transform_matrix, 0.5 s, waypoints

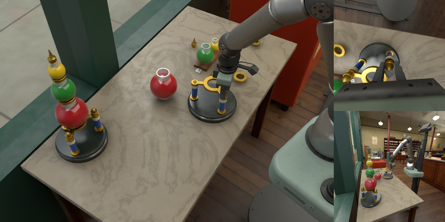R 416 100 140, 0 0 -100, -48 88 0, 24. Base. Camera -106 814 1085, 49 -41 -77, -67 -74 -3
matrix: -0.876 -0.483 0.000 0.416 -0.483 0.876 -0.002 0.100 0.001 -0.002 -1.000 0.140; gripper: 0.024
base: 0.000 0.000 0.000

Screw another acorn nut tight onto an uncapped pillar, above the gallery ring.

matrix: -0.880 -0.476 0.000 0.416 -0.476 0.880 -0.002 0.100 0.001 -0.002 -1.000 0.140; gripper: 0.034
